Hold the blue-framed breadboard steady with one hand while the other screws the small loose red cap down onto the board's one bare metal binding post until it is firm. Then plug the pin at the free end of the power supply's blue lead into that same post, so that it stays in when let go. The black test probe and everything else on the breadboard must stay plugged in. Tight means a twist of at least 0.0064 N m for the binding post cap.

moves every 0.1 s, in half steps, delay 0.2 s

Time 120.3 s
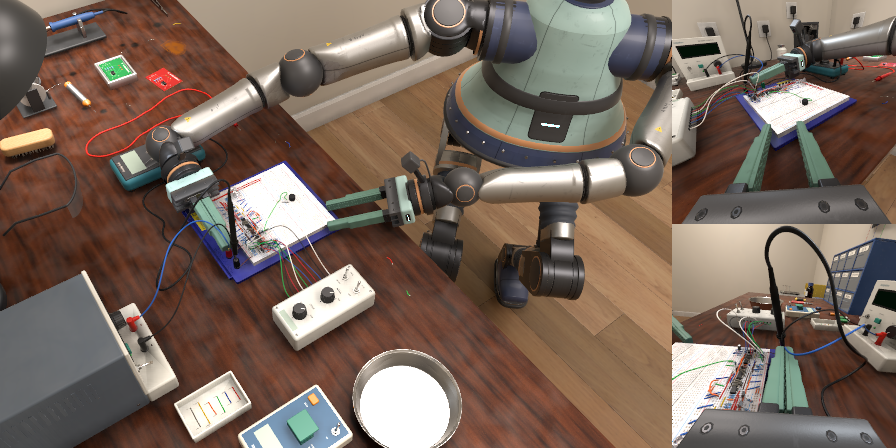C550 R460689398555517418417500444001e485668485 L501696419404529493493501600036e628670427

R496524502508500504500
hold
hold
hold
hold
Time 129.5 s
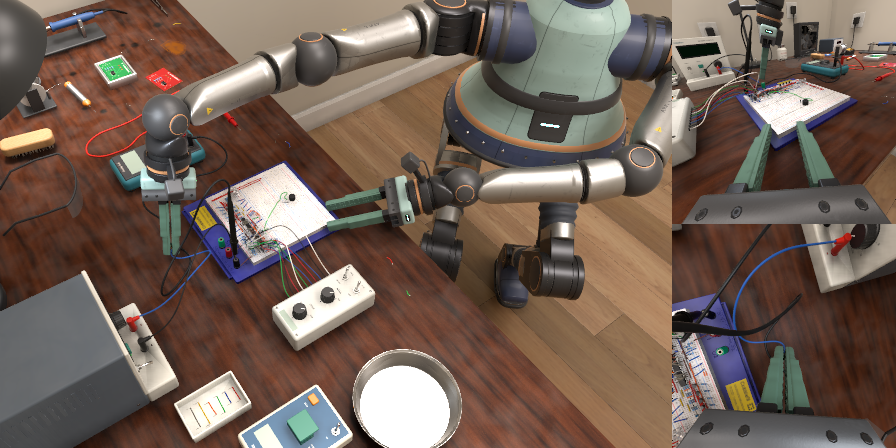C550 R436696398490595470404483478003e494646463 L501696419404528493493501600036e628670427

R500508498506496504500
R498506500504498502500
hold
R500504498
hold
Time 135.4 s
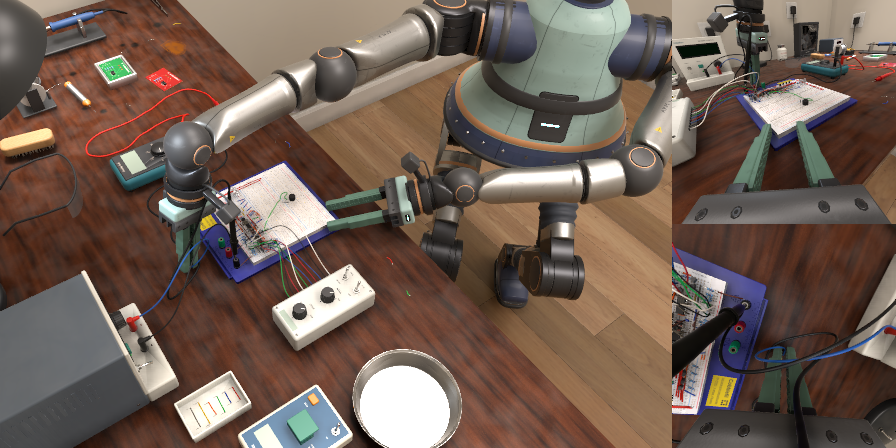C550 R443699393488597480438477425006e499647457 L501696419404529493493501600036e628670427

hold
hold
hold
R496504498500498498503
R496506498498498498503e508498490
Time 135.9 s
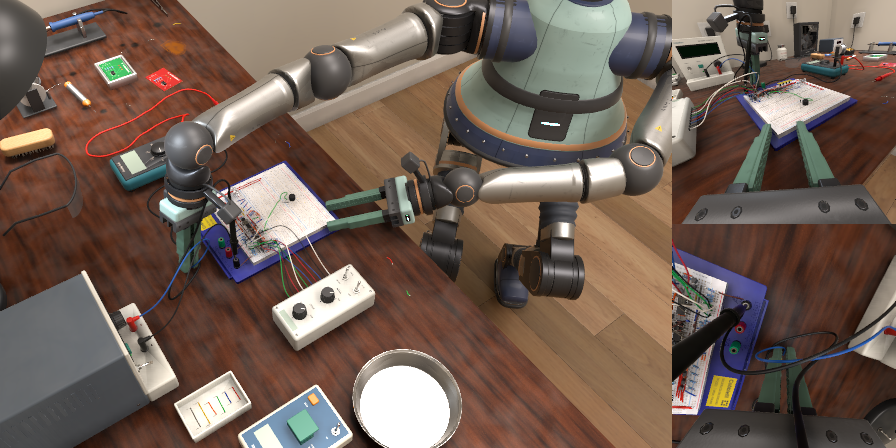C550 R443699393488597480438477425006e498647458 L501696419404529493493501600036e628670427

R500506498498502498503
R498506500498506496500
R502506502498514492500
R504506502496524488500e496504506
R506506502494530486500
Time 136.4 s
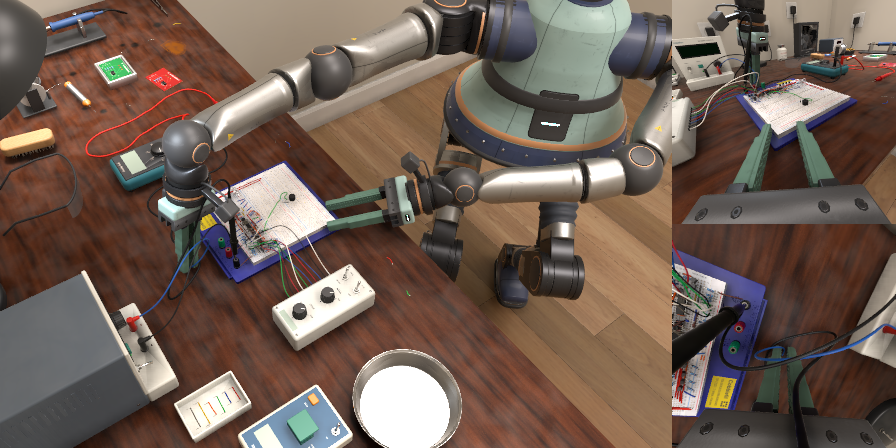C550 R443699393489597478435477427008e499647456 L501696419404529493493501600036e628670427

R506506504495534484503
R506506504497534484503
R504506506497532484496
R504506504498524486500
R502506504498518490500e494504510
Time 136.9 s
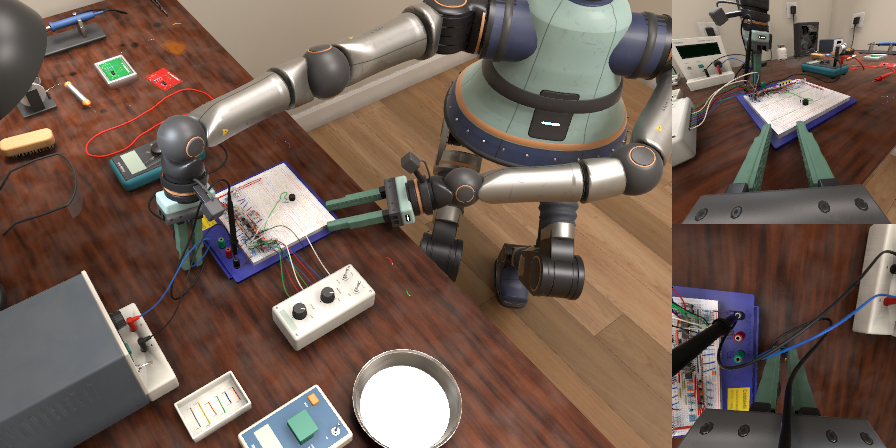C550 R444699395496597476415484450011e498647458 L501696419404529493493501600036e628670427

R502506502498512494497
R498506504500508496500
R498506502500504498505
R500506498
hold
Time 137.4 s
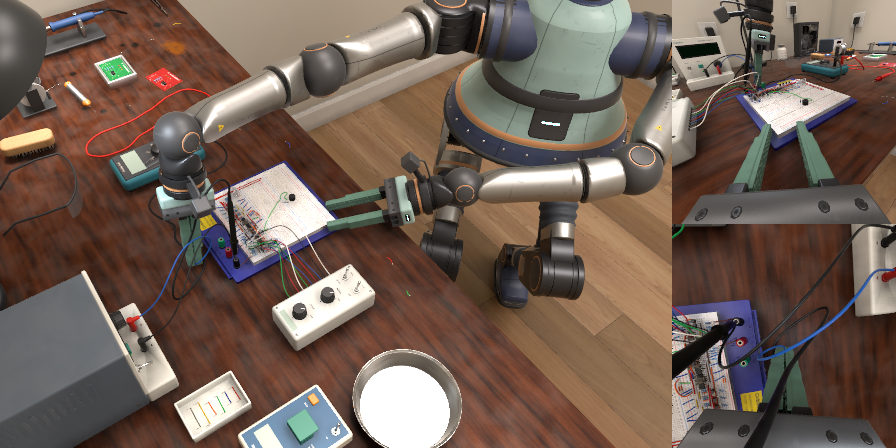C550 R445699396500597475408490462001e496648461 L501696419404529493493501600036e628670427

hold
hold
hold
R500506500504492500500
R500504500506484502500e525486469
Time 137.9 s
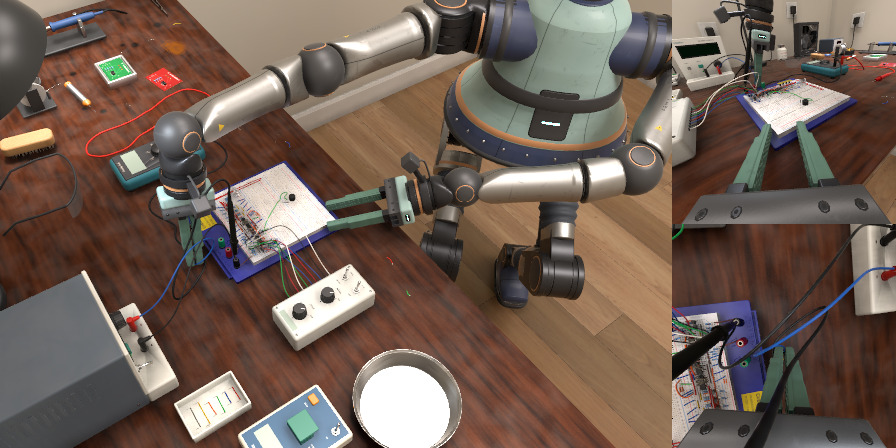C550 R445699396499597475408490462003e495649461 L501696419404529493493501600036e628670427

R502504502508476506500
R504504502508470508500
R504504502508468508500
R504504502510468508500e508498490
R504504500510472508500
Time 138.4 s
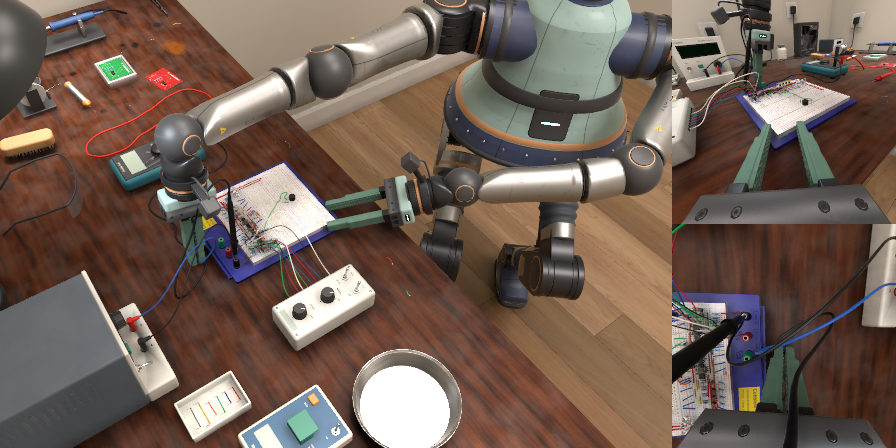C550 R446699396499598480418488444003e498647457 L501696419404528493493501600036e628670427

R504504498506476506500
R500504500504486504500e504498494
R498506500504494502500
R500504496
hold
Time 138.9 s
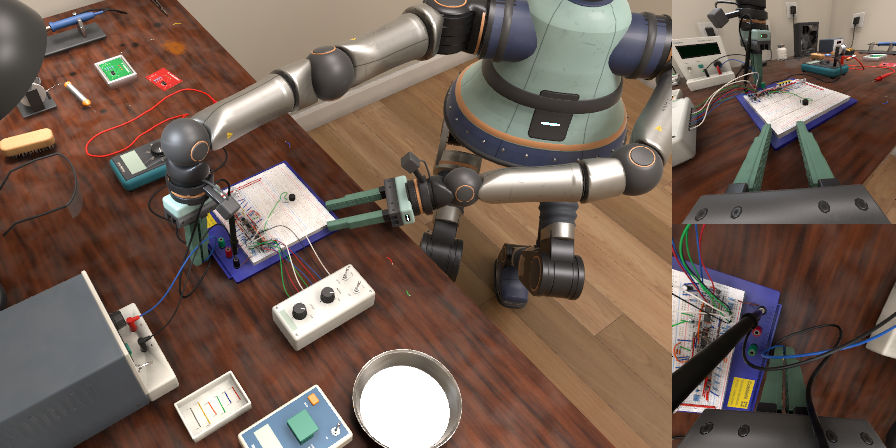C550 R447699397496599485432487428003e501646455 L501696419404528493493501600036e628670427

hold
hold
hold
R498504498500498500505e492504508
R498504496e490506512
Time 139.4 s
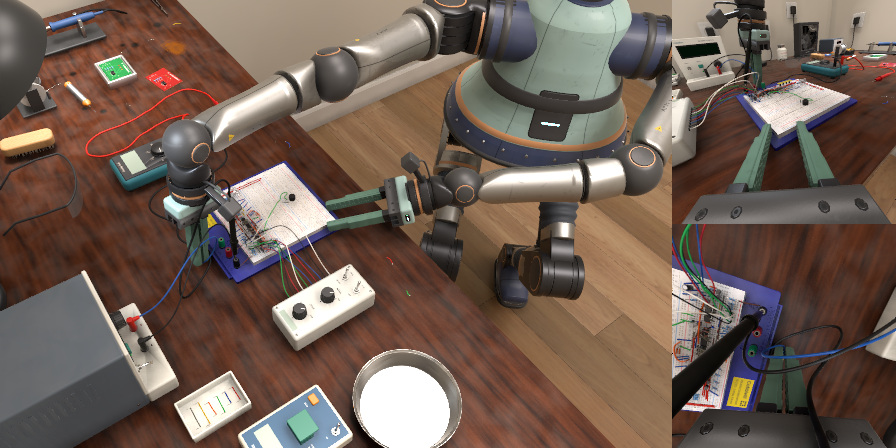C550 R447699397496599486433487427003e501646455 L501696419404529493493501600036e628670427

R498504496498500500500e496502510
R500504496
hold
hold
hold
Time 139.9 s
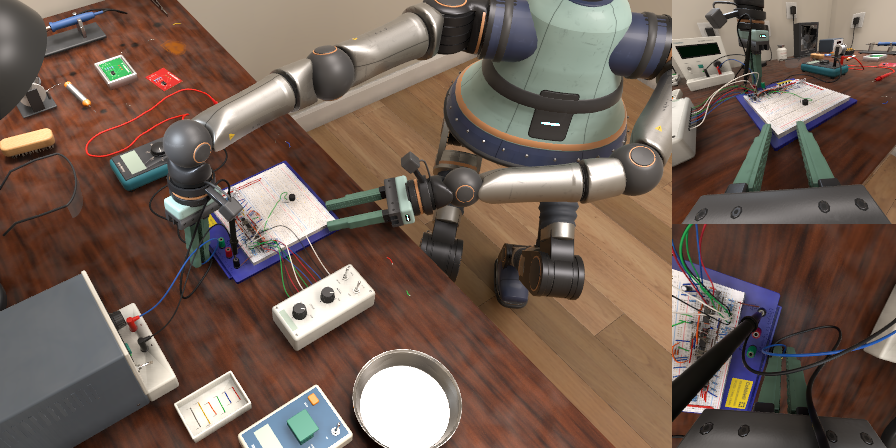C550 R448699396495599485433486427006e498647458 L501696419404528493493501600036e628670427

hold
hold
hold
hold
hold
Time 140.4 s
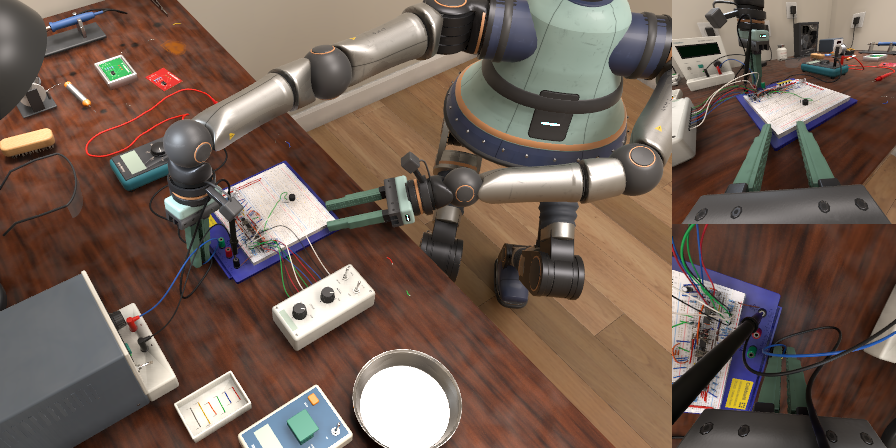C550 R448699396496599485433486427006e498647458 L501696419404529493493501600036e628670427

hold
R498504496500500498500e519492481
R500504494498500496500e523490475
R502504492496498496500
R502506492494496496500
R502506494e490506512
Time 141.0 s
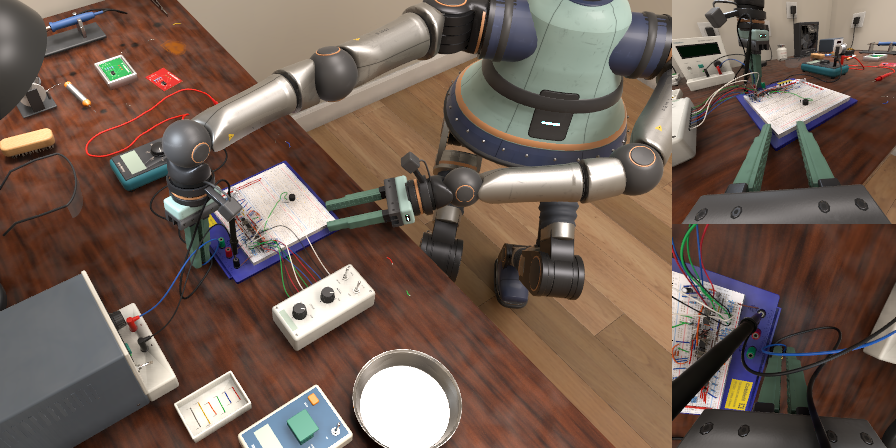C550 R448699396497599483433486427006e501646454 L501696419404529493493501600036e628670427

R500506494498498498500e487510516
Re494506506
R498506498
hold
hold
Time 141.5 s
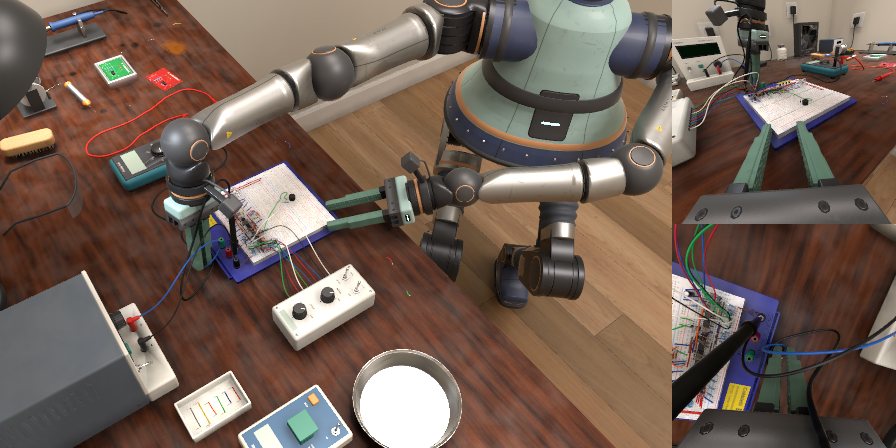C550 R449699395499598480434485426006e500647456 L501696419404529493493501600036e628670427

hold
hold
hold
hold
R496506500500506498500e494506510
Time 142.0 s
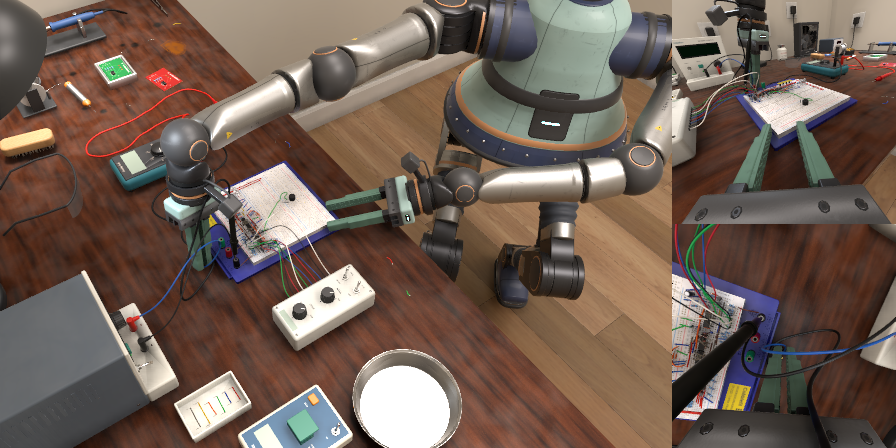C550 R449699395499598480434485426006e500647456 L501696419404529493493501600036e628670427

R494506504498514496500e488506514
R492506508500522496500
R490506510502528494500
R490506510500534492500e496502506
R490506510500536492500e489506516
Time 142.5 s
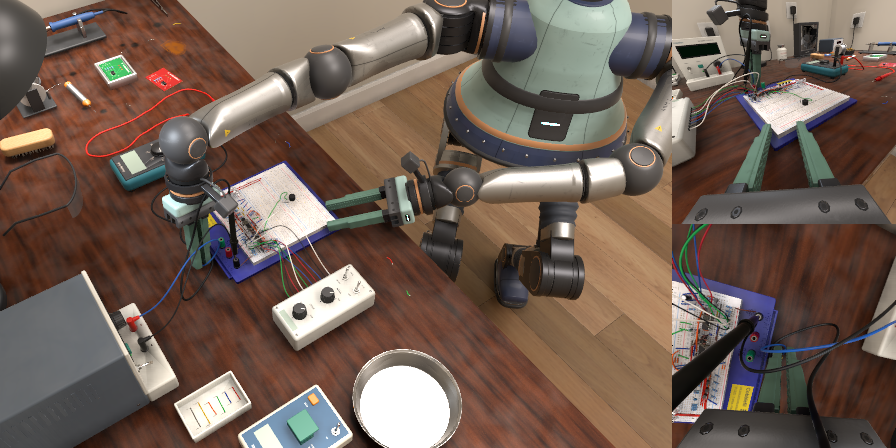C550 R448699396499598480426486435006e498647458 L501696419404528493493501600036e628670427

R490506510500530494500e492504514
R492506508500524496500e494498506
R492506506500516496500
R494508504502508498500
hold
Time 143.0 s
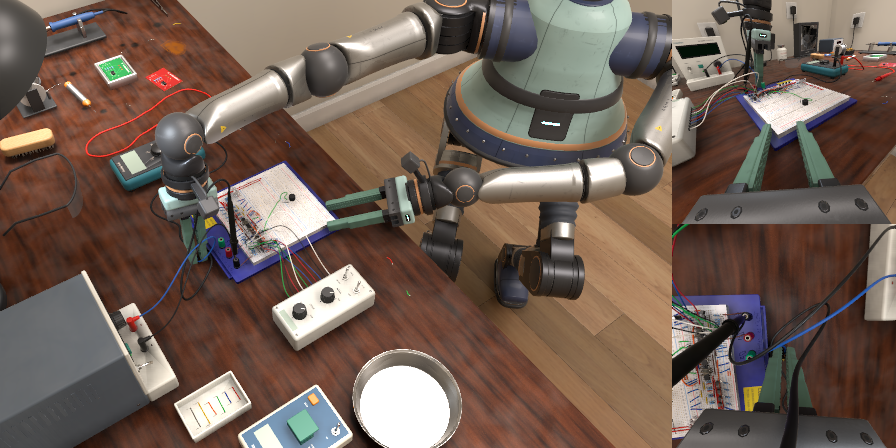C550 R446699398500598480410491457006e496647460 L501696419404528493493501600036e628670427

hold
hold
R496506500500506500500
R494506502502516498500
R492506504500526496500e494502504
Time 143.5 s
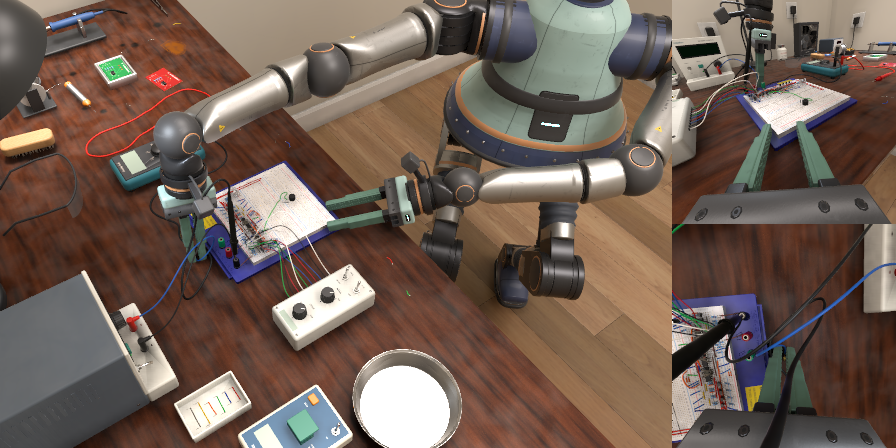C550 R446699398500598480409492460006e496647460 L501696419404529493493501600036e628670427

R492506504500532496500e490504512
R492508504500532494500e498504506
R492508504500528494500
R494508502500518496500
R494508500500508500500
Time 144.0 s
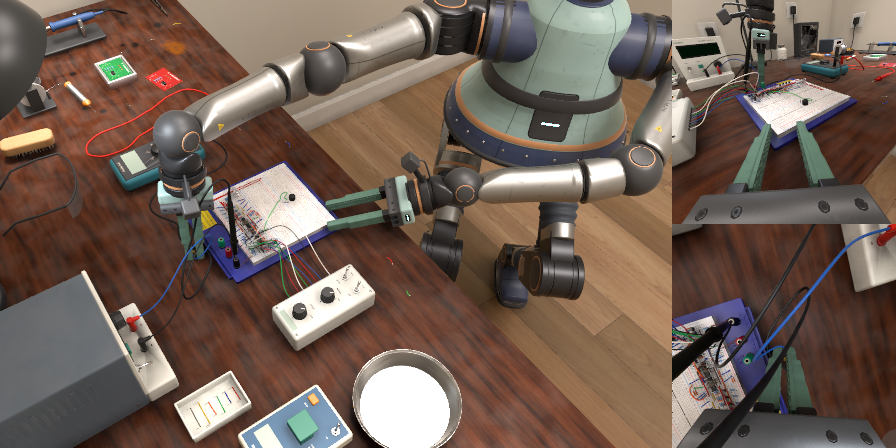C550 R445699399499598480401496484007e496647460 L501696419404529493493501600036e628670427

hold
R496508500
hold
hold
R496508500502500500500
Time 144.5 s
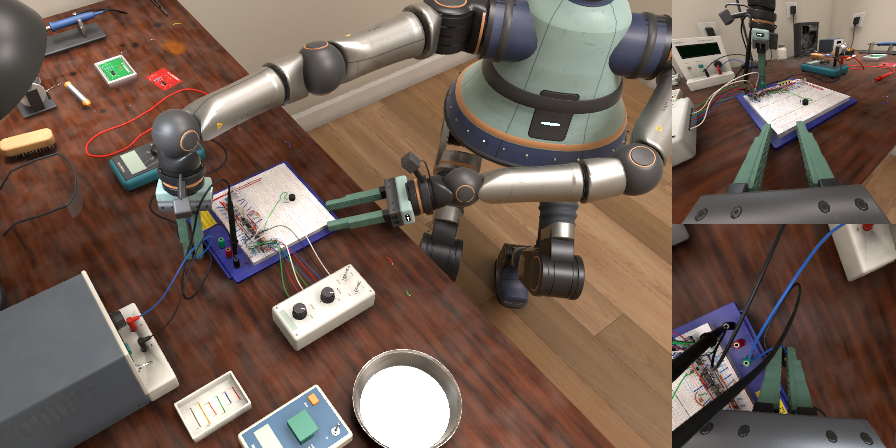C550 R444699400499598480400497491007e495648462 L501696419404529493493501600036e628670427

hold
hold
hold
hold
hold
hold
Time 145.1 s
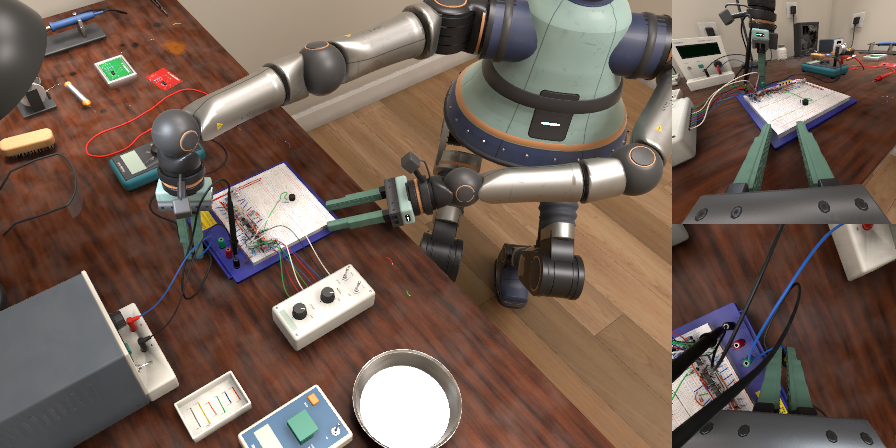C550 R444699400499598480400497491007e496648461 L501696419404529493493501600036e628670427

hold
hold
hold
hold
R496506500500500500495
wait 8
R498504498
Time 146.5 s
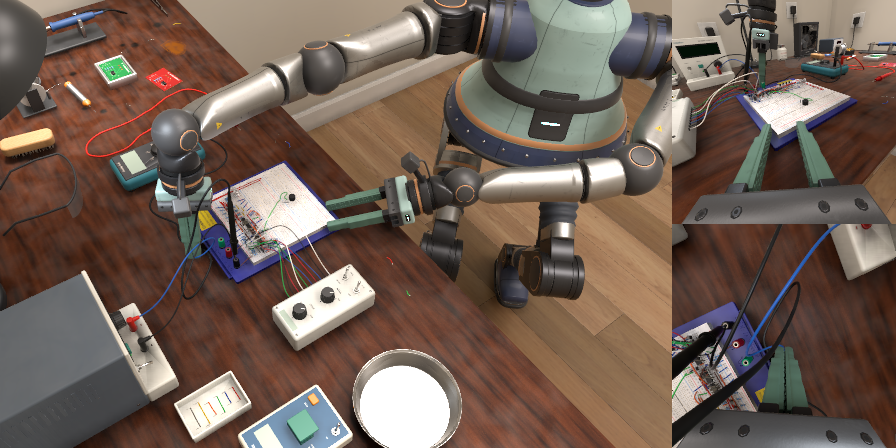C550 R444699400499598480400497491001e495648461 L501696419404529493493501600036e628670427

R498502498
R498498498498498498500
R498492498496498496500
R498490498494500496500
R498494498
R498500500498500498500
hold
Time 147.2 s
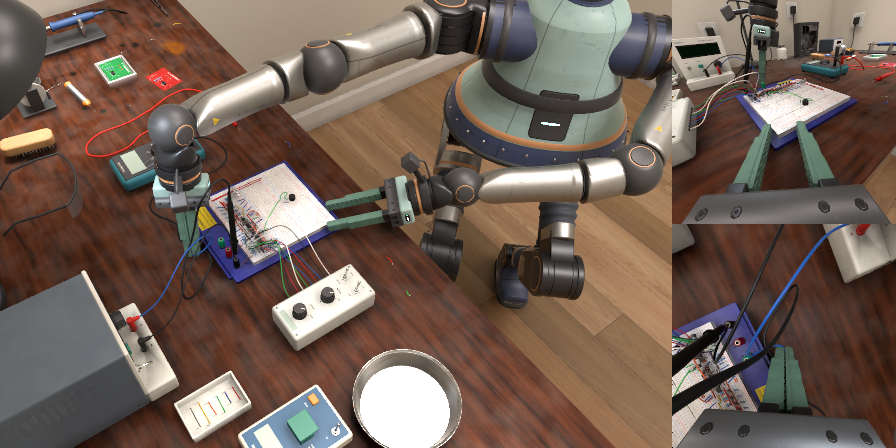C550 R444697400501597477400499490001e495647462 L501696419404529493493501600036e628670427

hold
R498498498490496498500
R496490498480492495500
R496484502470486495500
R500480498462480493500 L504530496
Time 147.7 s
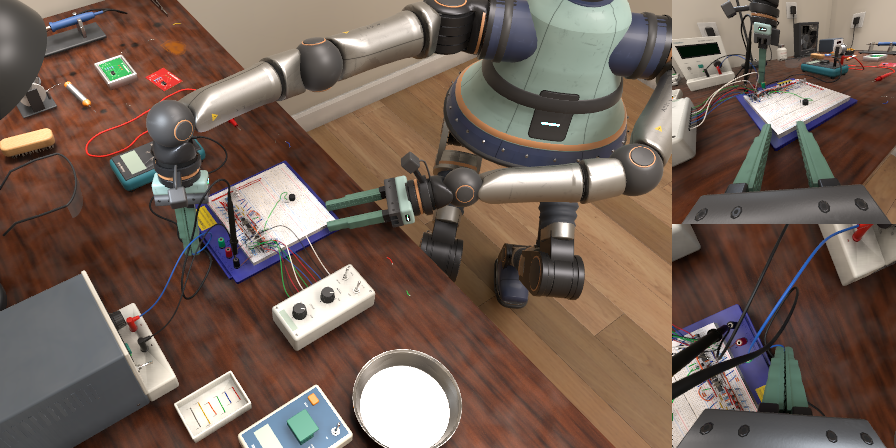C550 R444696400503596471401500488001e491649468 L501696419404528493493501600036e628670427

R502480502458478489500
R506482498456478487500
R510482498455478484500
R512484498455478482500
R512488496455480482500
